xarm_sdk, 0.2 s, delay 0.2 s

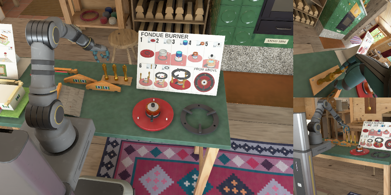R 541 -37 147, 0 0 -100, 42 -91 0, 23, tips 12 15 104, 13 63 106, 6 37 62. Base. Camera -402 -422 936, 66 12 -74, 14 -99 -3
arm.set_servo_cartesian([540.6, -36.7, 146.5, 179.8, 0.3, 24.6])
arm.set_gripper_position(238)
arm.move_thumb(12.3, 14.9, 104.3)
arm.move_index(12.8, 63.2, 105.6)
arm.move_middle(5.6, 36.9, 61.9)
base.move(0.0, 0.0, 0.0)

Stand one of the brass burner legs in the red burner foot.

arm.set_servo_cartesian([541.7, -38.3, 115.5, 180.2, 0.0, 25.1])
arm.set_gripper_position(235)
arm.move_thumb(12.4, 14.7, 104.3)
arm.move_index(12.0, 63.1, 105.5)
arm.move_middle(5.6, 36.9, 62.0)
